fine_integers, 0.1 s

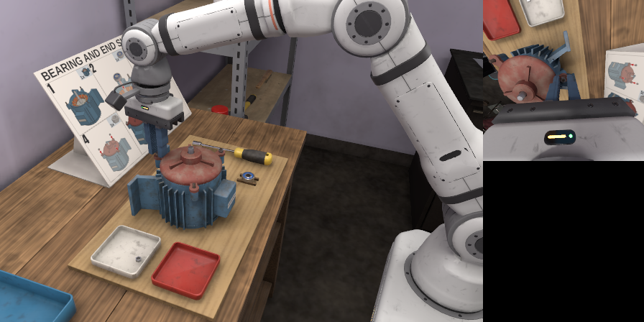R 671 98 154, -1 0 -100, 100 -2 -1, 14. Camera 227 622 602, 35 -74 -57, -89 -46 5
67092,9829,15413,-22407,-21932,106,1419

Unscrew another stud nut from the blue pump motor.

67108,9875,15376,-27438,-15299,168,1419
